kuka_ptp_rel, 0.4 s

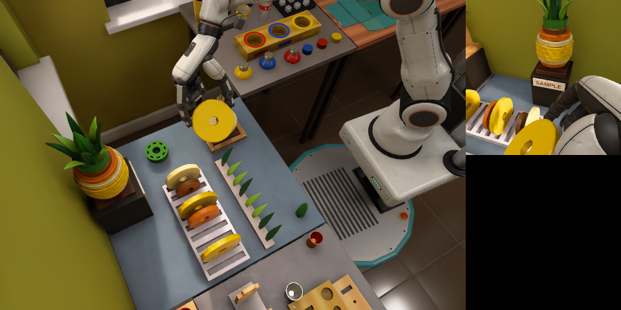R joints 40 26 86 23 84 -75, 611 -208 221, -12 54 -84, 99 10 -8, 70, tips 21 5 177, 21 129 178, 9 64 89, -15 61 79, -31 59 72. Torso joints 461. Base. Camera 793 313 982, -22 -43 -88, -92 39 4

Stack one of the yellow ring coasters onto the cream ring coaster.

PTP_REL {A1 8.66, A2 9.65, A3 -7.40, A4 -0.15, A5 19.53, A6 -8.32}
GRIP(55.2)
